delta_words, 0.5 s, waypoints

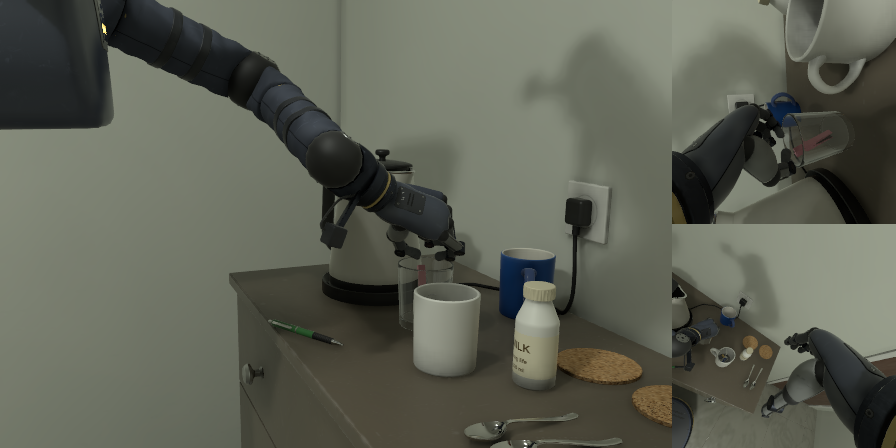R 61 -184 622, 0 100 0, 93 0 36, 96, tips 15 -12 123, 21 106 124, 4 106 125, -13 107 122, -28 104 102. L 137 231 918, 23 72 65, -94 0 33, 9, tips 17 -29 106, 18 -64 108, 7 -43 73, -10 -41 65, -22 -40 58. Camera 1277, 0 19 98, 100 0 0

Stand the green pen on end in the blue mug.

L left 4 up 4 near 2 tipnear 2 ccw 2t500500500i500500500m500500501r500500500l501500500
